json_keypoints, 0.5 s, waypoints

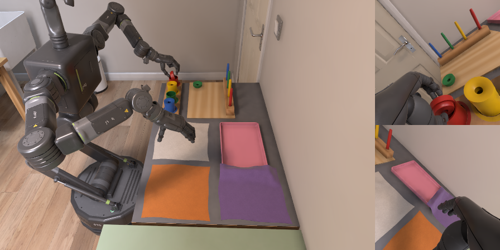R 530 -261 212, 0 0 -100, 97 26 0, 96, tips 15 -12 123, 21 106 124, 4 106 125, -13 107 122, -28 104 102. L 390 374 96, 28 6 -96, -94 -20 -29, 34, tips 15 -22 124, 23 -71 125, 6 -71 125, -10 -41 65, -22 -39 59. Base. Camera 696 -934 891, -13 73 -67, 99 14 -4
{"right": {"points": [530.2, -261.6, 332.1, 474.1, -276.4, 212.2, 586.2, -246.5, 212.1], "thumb": [15.0, -12.1, 123.1], "index": [21.1, 105.7, 124.2], "middle": [4.0, 106.4, 125.3], "ring": [-12.5, 106.8, 121.6], "little": [-28.2, 104.4, 102.2]}, "left": {"points": [356.3, 365.8, 210.9, 365.1, 368.1, 88.3, 415.3, 378.9, 103.8], "thumb": [15.2, -22.3, 124.1], "index": [23.2, -70.6, 125.2], "middle": [5.9, -71.2, 125.4], "ring": [-9.9, -40.6, 65.3], "little": [-21.6, -38.7, 59.4]}, "base": [0.0, 0.0, 0.000]}

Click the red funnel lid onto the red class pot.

{"right": {"points": [531.3, -262.3, 332.1, 475.1, -277.1, 212.2, 587.2, -247.2, 212.1], "thumb": [14.9, -12.0, 123.1], "index": [21.1, 105.6, 124.2], "middle": [3.9, 106.3, 125.3], "ring": [-12.6, 106.7, 121.6], "little": [-28.2, 104.3, 102.2]}, "left": {"points": [357.0, 366.1, 211.7, 364.7, 367.9, 89.4, 411.7, 378.6, 102.7], "thumb": [15.3, -24.6, 124.0], "index": [23.2, -69.6, 125.2], "middle": [5.9, -69.2, 125.4], "ring": [-9.9, -40.9, 64.9], "little": [-21.0, -39.4, 58.9]}, "base": [0.1, 0.2, 0.000]}
